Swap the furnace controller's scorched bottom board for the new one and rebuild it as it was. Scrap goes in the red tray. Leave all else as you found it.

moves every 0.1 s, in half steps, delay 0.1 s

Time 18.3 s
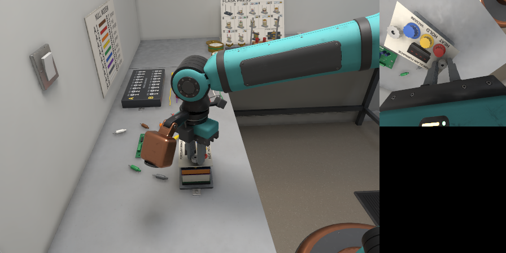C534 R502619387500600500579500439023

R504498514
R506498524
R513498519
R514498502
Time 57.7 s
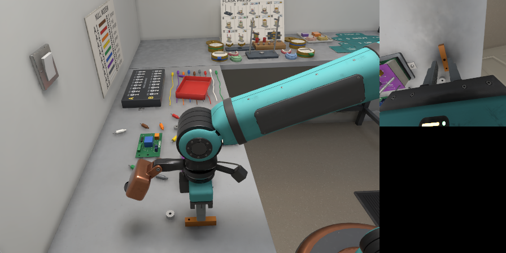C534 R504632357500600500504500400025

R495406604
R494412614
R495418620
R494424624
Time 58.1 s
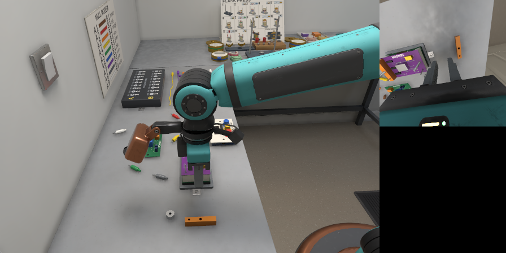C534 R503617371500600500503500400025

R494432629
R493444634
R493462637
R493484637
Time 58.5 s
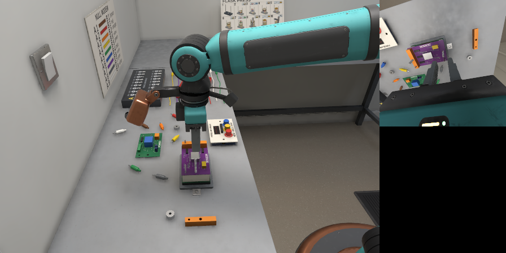C534 R502607390500600500504500400025

R494526624
R496564605
R498598572
R500614543
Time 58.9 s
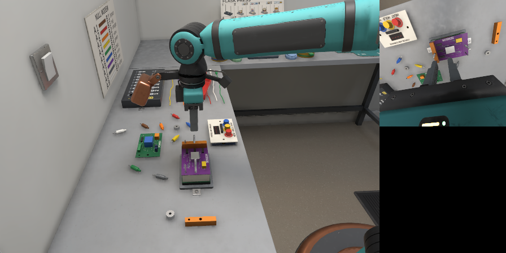C534 R500610412500600499503499400025

R501604517
R502586504
R501554498
R501526498
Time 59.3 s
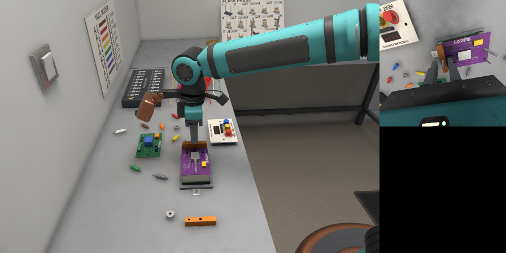C534 R500624416500600500504500400025

hold
hold
hold
R501498498500500500484
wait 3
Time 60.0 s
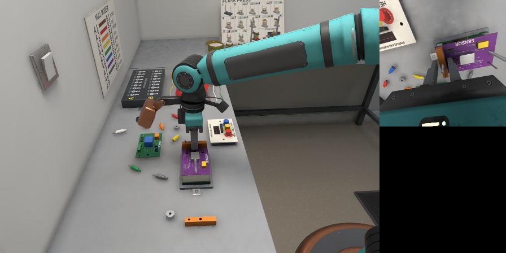C534 R500628415500600500504500400025

hold
hold
R502492501
R502474501
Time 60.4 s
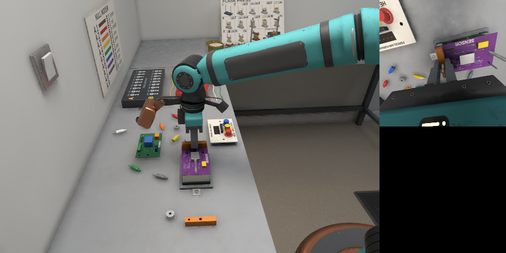C534 R500628415500600500504500400013

R503448500
R501418498
R503402500
R501412508
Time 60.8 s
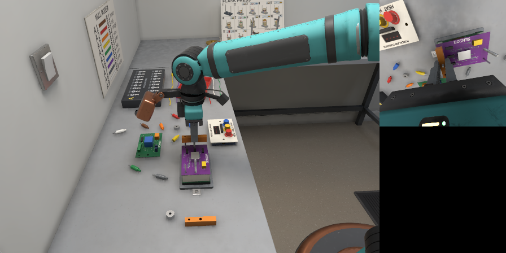C534 R500618415500600500504500400013

R501440520
R502488541
R503532561
R504572575
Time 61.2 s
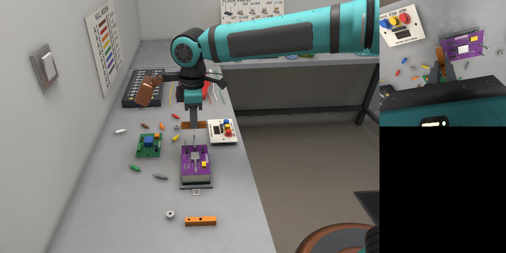C534 R500612419500600500504500400013

R505598580
R503610579
R502614571
R502600552
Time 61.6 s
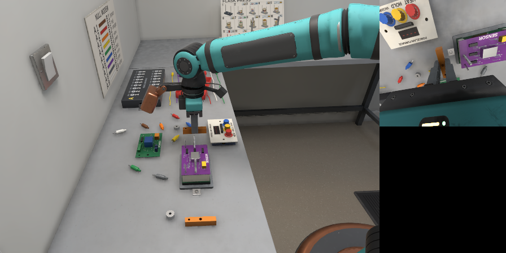C534 R501627431500600500503500400013

R502582531
R504550514
R502526504
hold
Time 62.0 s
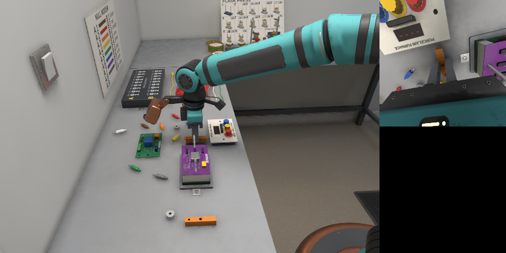C534 R501639437500600500504500400013

hold
hold
hold
R501496498500500500512
hold
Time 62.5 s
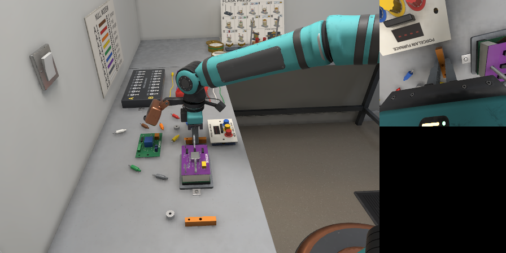C534 R501640437500600500504500400013

hold
hold
R501486498
R501464498
R501432493
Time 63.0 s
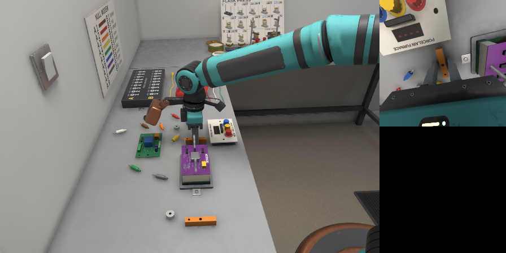C534 R501640437500600500504500400025

R502400486
R502384464
R502384436
R502398406
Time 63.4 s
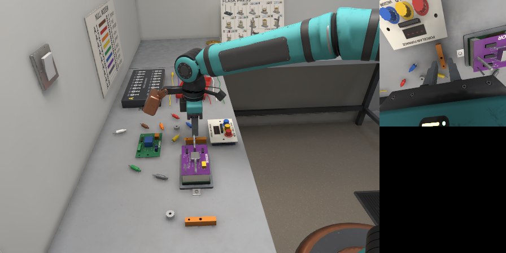C534 R501626434500600500503500400025

R503418384
R502444369
R503476362
R504516376500500500518
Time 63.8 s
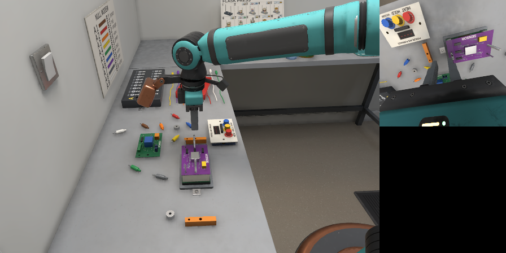C534 R501614420500600500504500400025

R503560405
R503582439
R502586467
R502566486
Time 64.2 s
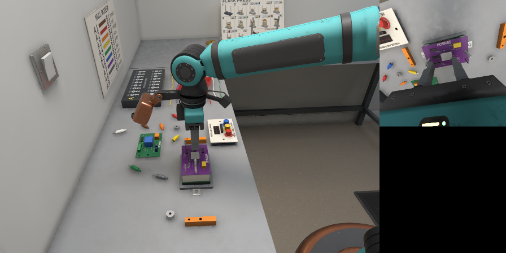C534 R501620403500600501504501400043

R501538496499500502500
R503516500
hold
hold
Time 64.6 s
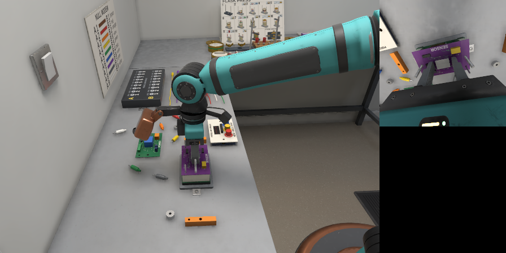C534 R501628401500600500504500400043

hold
R501498498500500500481
hold
hold
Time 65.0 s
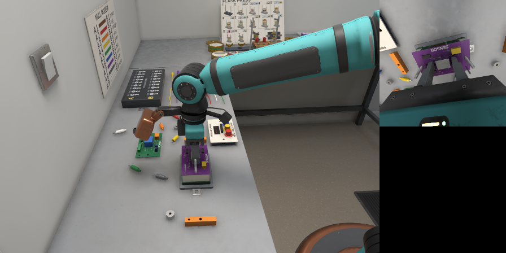C534 R501628401500600500504500400031

hold
R503494500
R503474500
R503446500500500500490
R501408498
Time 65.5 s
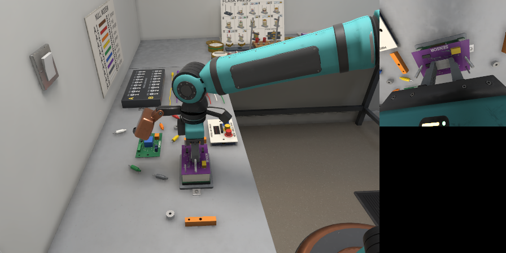C534 R501626401500600500504500400031

R504386495
R517390480
R538414459
R563458433
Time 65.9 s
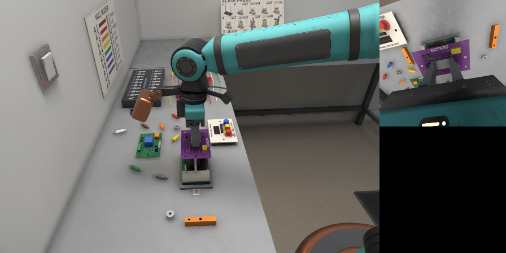C534 R502611400500600500504500400031

R581500412
R589538403
R589562403
R584582409
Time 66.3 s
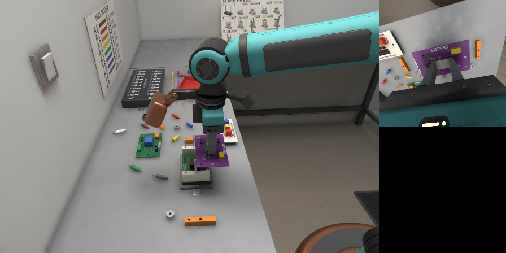C534 R513611387500600501504501400031

R579596415
R567608428
R555614442
R537606463
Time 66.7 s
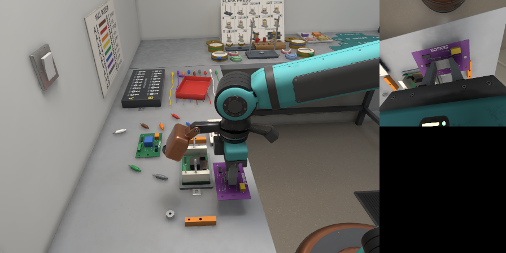C534 R525626374500600501504501400031

R521588479
R511556491
hold
hold
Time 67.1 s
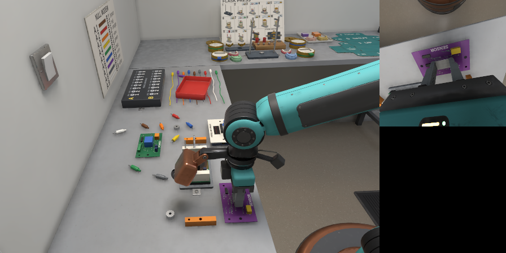C534 R528640371500600500504500400031

hold
hold
R500498500500500500512
hold
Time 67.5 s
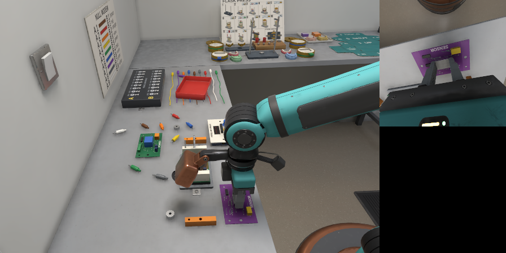C534 R529640371500600500504500400034

hold
hold
R503494500
R502476501
R497452503
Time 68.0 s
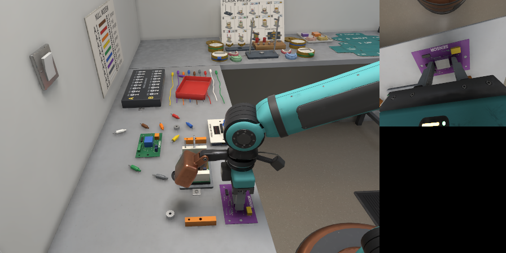C534 R528640371500600500504500400043

R482422511
R467400519
R450388531
R438384539
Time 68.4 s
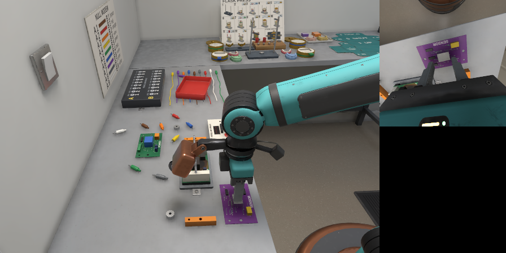C534 R525629373500600500504500400043

R427390545
R419402551500500500482
R413430555
R413466555
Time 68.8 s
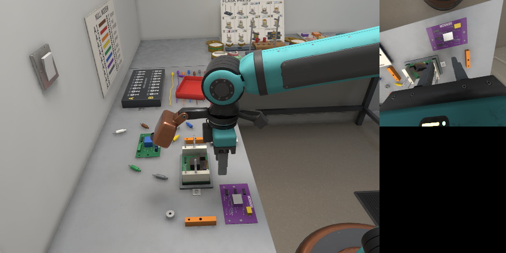C534 R516614378500600500504500400037

R427520545
R446568535
R467604519
R485616511
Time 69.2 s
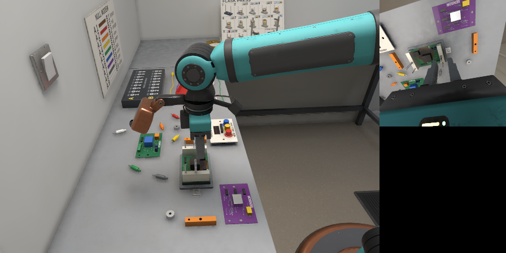C534 R504613386500600500504500400025

R496606505
R500584503
R503552500
hold
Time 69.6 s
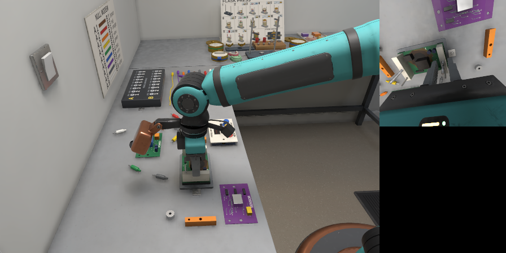C534 R501630387500600500504500400025

hold
hold
hold
R500498500500500500485
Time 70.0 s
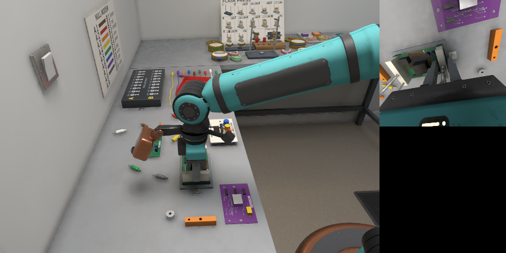C534 R502634387500600500504500400025

hold
hold
hold
R503494500
R503476500500500500496
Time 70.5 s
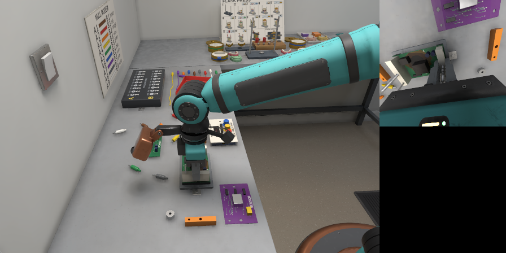C534 R501634387500600500504500400013

R503452500500500500504
R503420500
R500394500
R501384498
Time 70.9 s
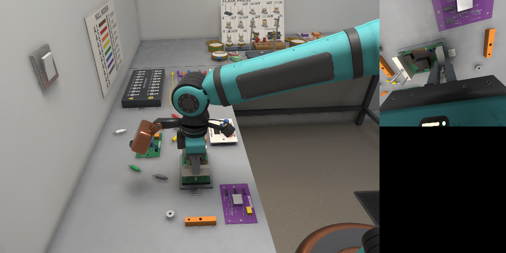C534 R501624387500600500504500400013

R503390497
R503418484
R505452467
R504498443
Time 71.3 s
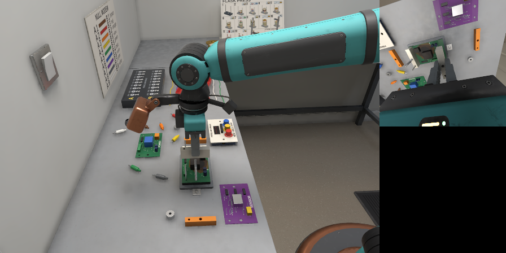C534 R502610386500600500504500400013

R506538426
R505574420
R507598424
R506612441
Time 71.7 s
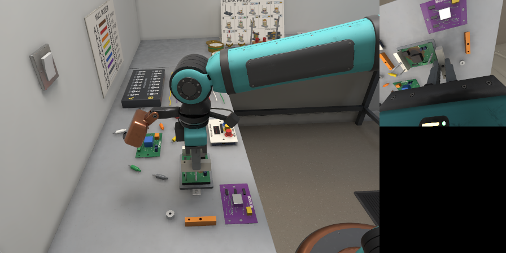C534 R502617376500600500504500400013

R505614457
R504600474
R503580487
R502550494
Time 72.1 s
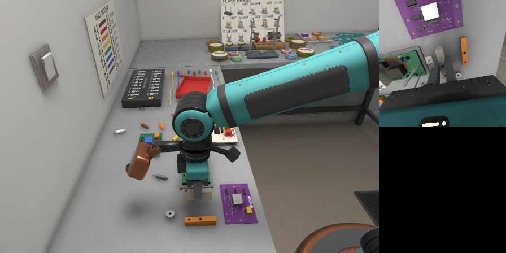C534 R502634369501600500504500400013

hold
hold
hold
R502498501502500501512
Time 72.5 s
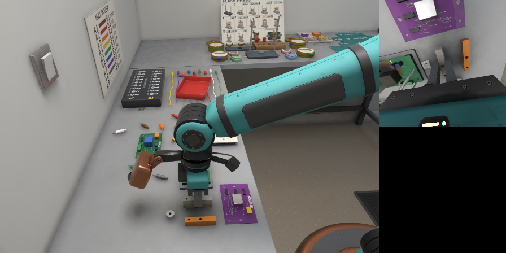C534 R502639369500600500504500400013

hold
hold
hold
R503494500
R503476500
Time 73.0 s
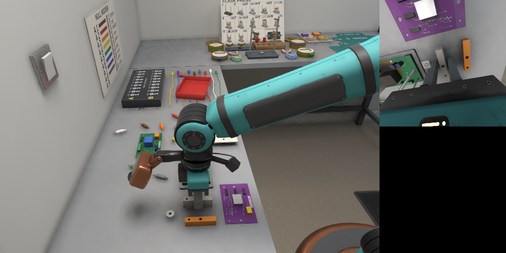C534 R502639369500600501504501400025

R502452501
R500420513
R501398527
R499386550
